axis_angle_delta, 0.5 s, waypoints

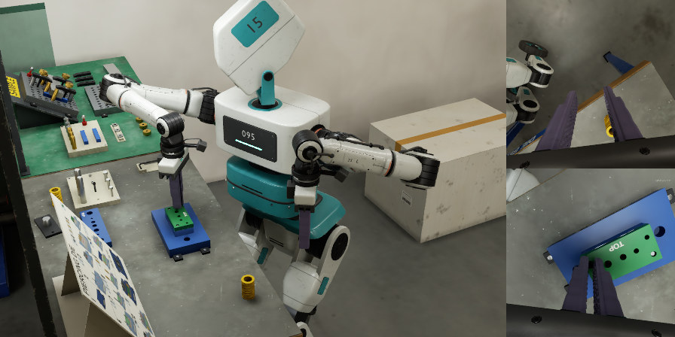R 339 -116 928, 0 0 -100, 90 44 0, 8. L 349 350 1018, 1 0 -100, 84 55 1, 39. Base. Camera 1433 1108 1994, -66 -56 -51, -64 77 -2

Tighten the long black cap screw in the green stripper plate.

right position: 0.0 -0.1 0.0; rotation: -0.01 0.00 -1.00 66.8; gripper: 0.0
left position: 0.0 0.0 0.0
base: 0.0 0.0 0.0
